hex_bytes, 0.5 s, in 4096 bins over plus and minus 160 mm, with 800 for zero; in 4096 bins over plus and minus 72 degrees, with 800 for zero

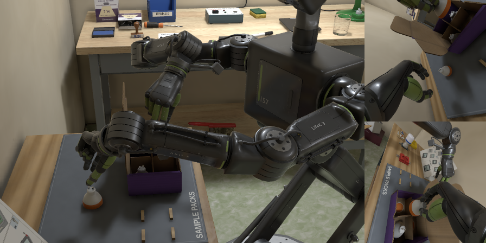R -53 579 984, -20 98 -6, -38 -13 -92, 15, tips 15 30 124, 23 59 125, 6 61 125, -10 43 56, -22 42 51. L -210 598 804, -50 86 -4, 18 6 -98, 36, tips 14 -21 125, 24 -72 125, 7 -72 126, -10 -40 66, -21 -39 60. Base. Camera 754, 0 50 87, 100 0 0

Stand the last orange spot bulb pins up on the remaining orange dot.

9188A19878277ED810FFF8008008008008008008008008008008008008008008009A3551AD97F589188DA1C800800800800800800800800800800800800800800800800800800
